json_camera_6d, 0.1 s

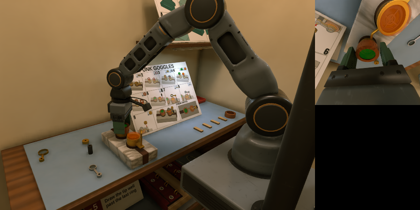R -132 80 749, -3 93 37, -16 36 -92, 61. Base. Camera 1291, 3 -93 -36
{"arm": {"position": [-0.132, 0.080, 0.749], "rotation": [0.987, 0.084, -0.139, -0.160, 0.357, -0.920], "gripper": 0.061}, "base": [0.000, 0.000, 0.000]}

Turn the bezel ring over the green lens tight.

{"arm": {"position": [-0.133, 0.079, 0.751], "rotation": [0.931, -0.107, 0.348, 0.363, 0.352, -0.863], "gripper": 0.061}, "base": [0.000, 0.000, 0.000]}
